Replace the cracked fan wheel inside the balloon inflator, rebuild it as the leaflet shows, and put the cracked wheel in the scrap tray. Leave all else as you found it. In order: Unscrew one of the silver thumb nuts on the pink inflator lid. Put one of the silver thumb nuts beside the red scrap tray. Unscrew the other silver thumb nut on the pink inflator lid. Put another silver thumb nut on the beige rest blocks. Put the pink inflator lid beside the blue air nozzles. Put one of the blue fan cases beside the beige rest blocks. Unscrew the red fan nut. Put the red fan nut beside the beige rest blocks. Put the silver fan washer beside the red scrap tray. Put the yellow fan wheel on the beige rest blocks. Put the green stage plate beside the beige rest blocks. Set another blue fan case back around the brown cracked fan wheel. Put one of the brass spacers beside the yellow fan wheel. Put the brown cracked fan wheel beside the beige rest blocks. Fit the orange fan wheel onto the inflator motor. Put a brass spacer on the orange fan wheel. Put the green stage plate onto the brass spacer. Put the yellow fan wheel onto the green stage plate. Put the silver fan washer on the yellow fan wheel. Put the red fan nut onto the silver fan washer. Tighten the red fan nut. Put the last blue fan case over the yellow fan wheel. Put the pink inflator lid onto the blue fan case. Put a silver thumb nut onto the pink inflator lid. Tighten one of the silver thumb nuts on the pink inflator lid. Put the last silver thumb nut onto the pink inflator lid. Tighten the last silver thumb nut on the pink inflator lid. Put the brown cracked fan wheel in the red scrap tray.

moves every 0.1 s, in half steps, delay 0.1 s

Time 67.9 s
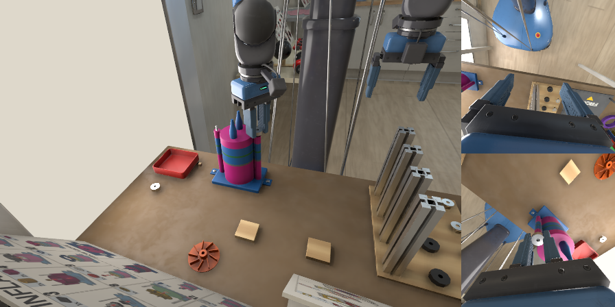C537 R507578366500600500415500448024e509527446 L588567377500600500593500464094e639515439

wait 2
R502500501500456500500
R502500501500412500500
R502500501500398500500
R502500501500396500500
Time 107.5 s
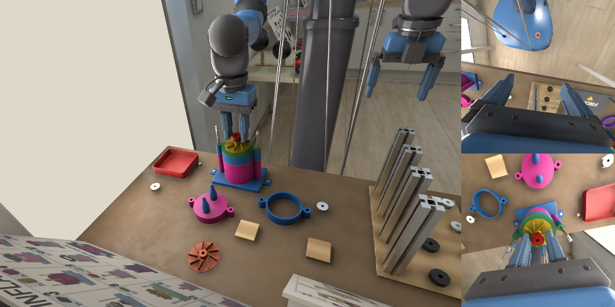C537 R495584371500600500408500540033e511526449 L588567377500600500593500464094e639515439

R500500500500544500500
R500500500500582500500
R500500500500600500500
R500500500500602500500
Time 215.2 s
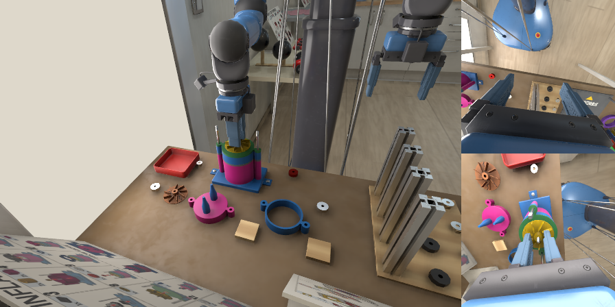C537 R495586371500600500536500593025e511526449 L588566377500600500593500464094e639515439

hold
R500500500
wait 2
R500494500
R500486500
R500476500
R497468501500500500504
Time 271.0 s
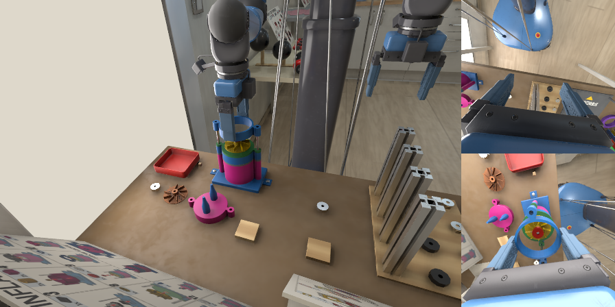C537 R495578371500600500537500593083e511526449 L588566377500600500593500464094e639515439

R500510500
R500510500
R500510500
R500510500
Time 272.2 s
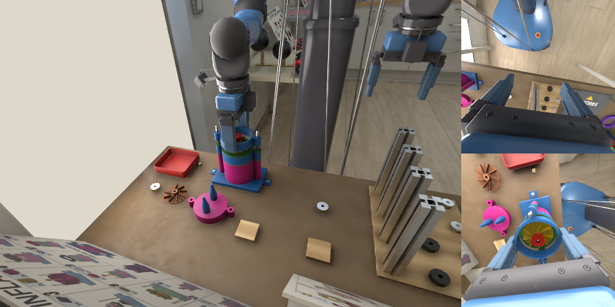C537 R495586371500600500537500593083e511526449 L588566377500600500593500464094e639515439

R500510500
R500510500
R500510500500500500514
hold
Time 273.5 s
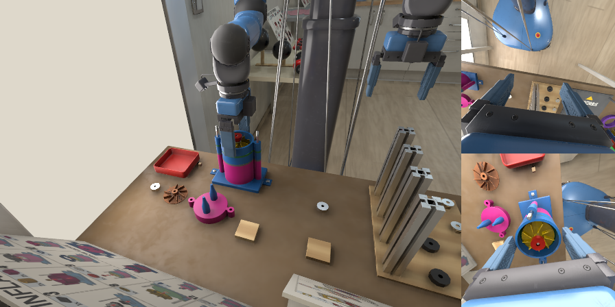C537 R495587371500600500537500593094e511526449 L588566377500600500593500464094e639515439

R499464497
R489462484
R476468465
R459482440
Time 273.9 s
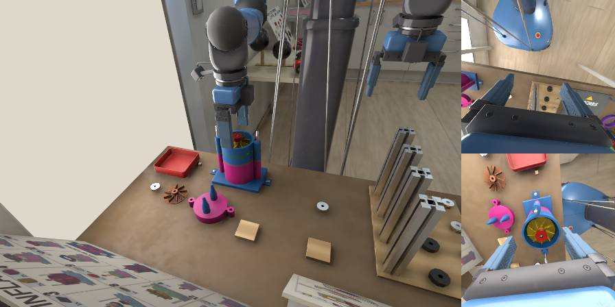C537 R493579367500600500537500593094e510526445 L588566377500600500593500464094e639515439

R444500420
R438520414
R442538420
R456560437
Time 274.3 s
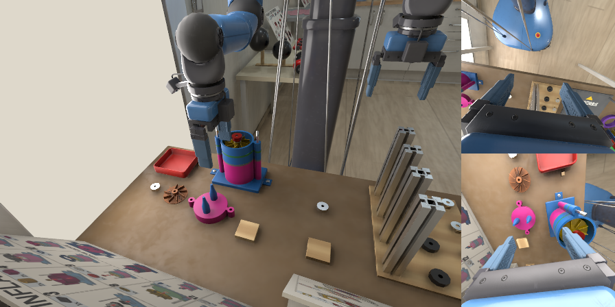C537 R480583349500600500537500593094e504524425 L588566377500600500593500464094e639515439

R470572456
R485562480
R496544494
R500524500500498500500
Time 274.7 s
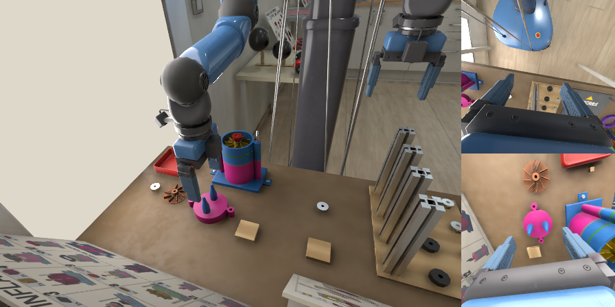C537 R476596343500600500537500593094e501522417 L588566377500600500593500464094e639515439

hold
hold
hold
hold
R500524500
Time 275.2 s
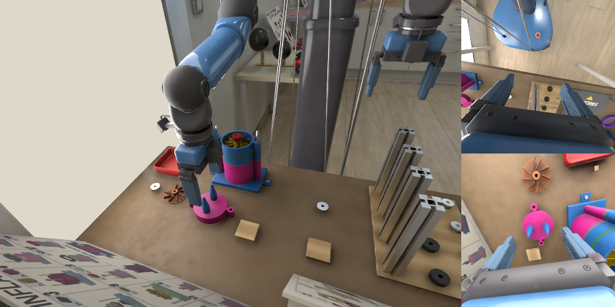C537 R476597343500600501536499593094e501522417 L588566377500600500593500464094e639515439

R500550500
R500560500
R500556500497500501500
R500548500
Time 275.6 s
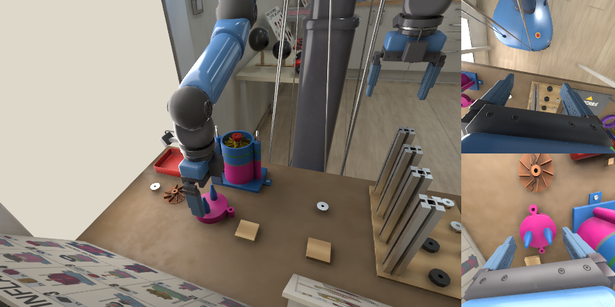C537 R476609343500600500536500593094e500521413 L588566377500600500593500464094e639515439

R500538500
R502526501
R502516501
R500508500
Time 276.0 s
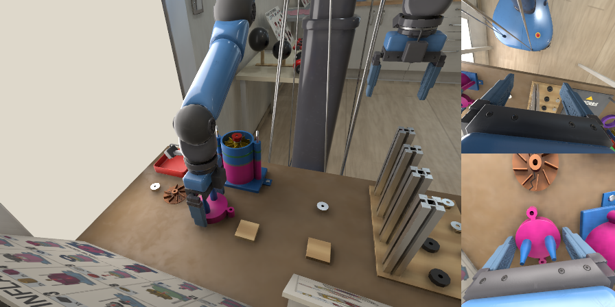C537 R476616343500600500536500593094e499520410 L588566377500600500593500464094e639515439

hold
hold
R500500500500500500486
hold
R500498500
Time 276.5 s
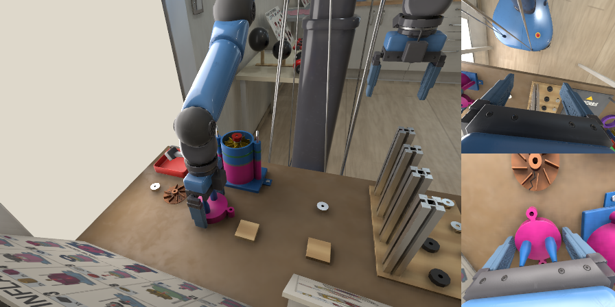C537 R476616343500600500536500593089e499520410 L588566377500600500593500464094e639515439

hold
hold
hold
R500484500500500500496
R500464500
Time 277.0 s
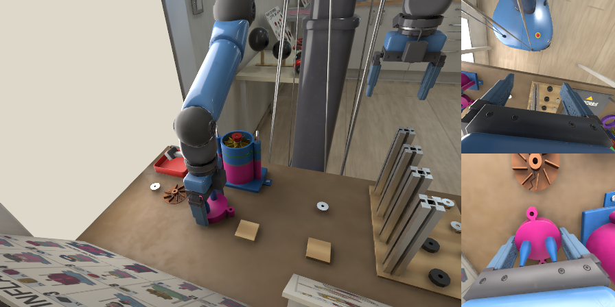C537 R476615343500600500536500593083e499520411 L588566377500600500593500464094e639515439

R501440503
R503420505
R507404511
R513398519
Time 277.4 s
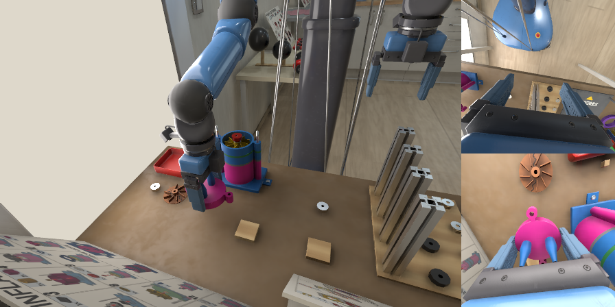C537 R477598344500600499536501593083e502523419 L588566377500600500593500464094e639515439

R520400530
R529406539
R539418555
R547436568
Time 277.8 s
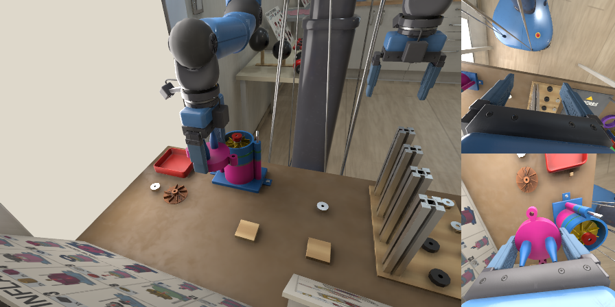C537 R483577353499600499536501593083e506525430 L588566377500600500593500464094e638515439

R553458576
R553476576
R542498563
R528512541
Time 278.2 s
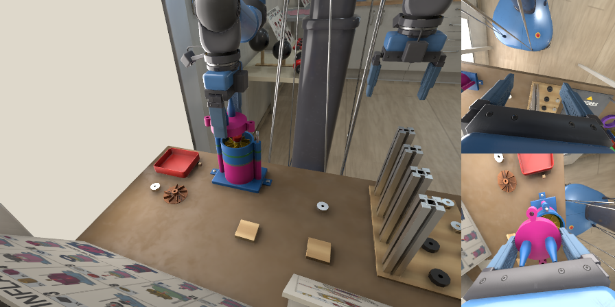C537 R493572368499600499536501593083e510526446 L588566377500600500593500464094e639515439

R515516520
R504514506
hold
hold
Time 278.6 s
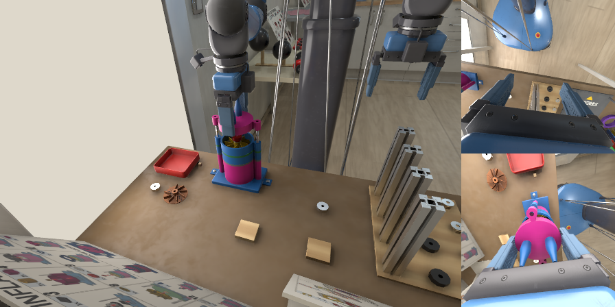C537 R495574371500600500536500593083e511526449 L588566377500600500593500464094e639515439

hold
hold
R500500500
R500502500
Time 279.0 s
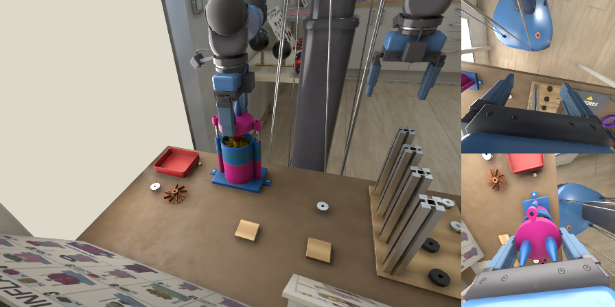C537 R495574371500600500536500593083e511526449 L588566377500600500593500464094e639515439

R500506500
R500508500
R500510500
R500510500
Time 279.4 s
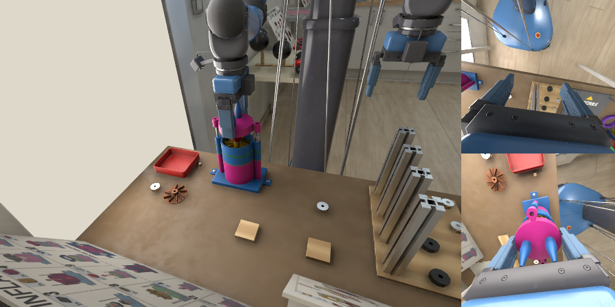C537 R495576371500600500536500593083e511526449 L588566377500600500593500464094e639515439

R499510502
R499510502
R500510500
R500512500
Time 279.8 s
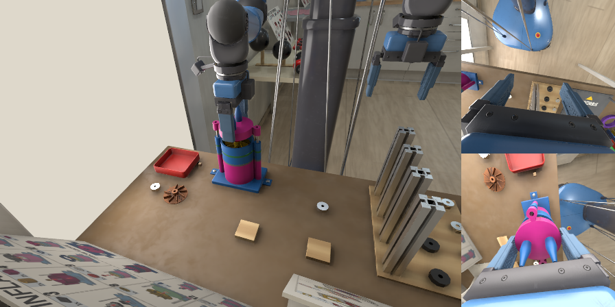C537 R495579371500600500536500593083e511526449 L588566377500600500593500464094e639515439

R500512500
R502510501
R500510500
R500510500
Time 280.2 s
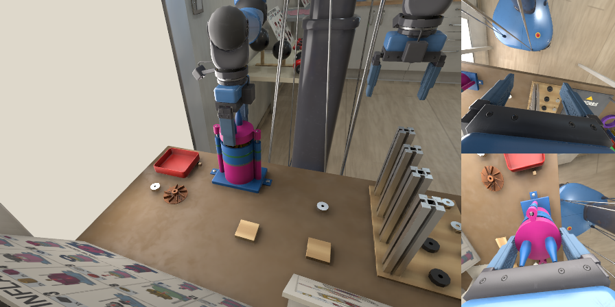C537 R495581371500600500536500593083e511526449 L588566377500600500593500464094e639515439

R500510500
R500510500
R500508500500500500514
hold
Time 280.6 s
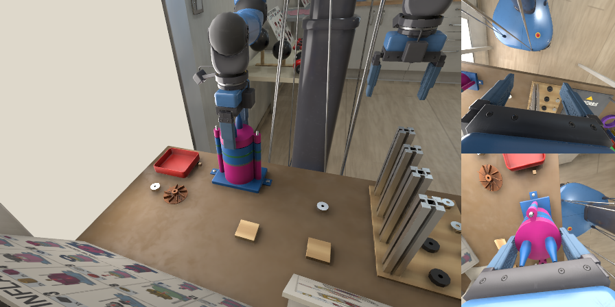C537 R495584371500600500536500593083e511526449 L588566377500600500593500464094e639515439

hold
hold
hold
hold
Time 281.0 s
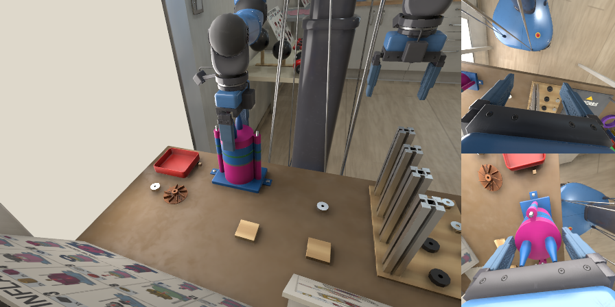C537 R495584371500600500536500593094e511526449 L588566377500600500593500464094e639515439

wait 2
R500492500
R500482500
R500470500
R503466499
